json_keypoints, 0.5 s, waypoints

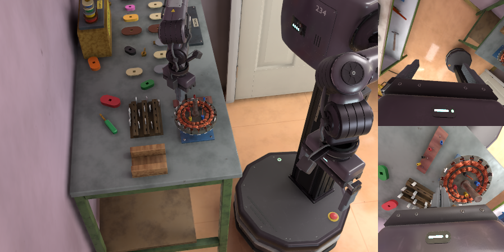R 415 -262 122, 0 0 -100, -27 96 0, 1. L 459 407 468, 0 0 -100, 0 -100 0, 110. Base. Camera 952 705 1269, -33 -56 -76, -85 53 -3
{"right": {"points": [415.0, -262.3, 242.2, 418.0, -272.5, 122.2, 412.2, -252.1, 122.2]}, "left": {"points": [459.5, 407.6, 588.3, 459.3, 342.4, 468.4, 459.3, 472.4, 468.2]}, "base": [0.0, 0.0, 0.000]}

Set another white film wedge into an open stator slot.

{"right": {"points": [414.8, -263.7, 225.0, 417.6, -273.3, 105.0, 412.2, -254.1, 105.0]}, "left": {"points": [459.8, 407.4, 588.3, 459.5, 342.3, 468.3, 459.5, 472.3, 468.2]}, "base": [-0.1, -0.1, 0.000]}
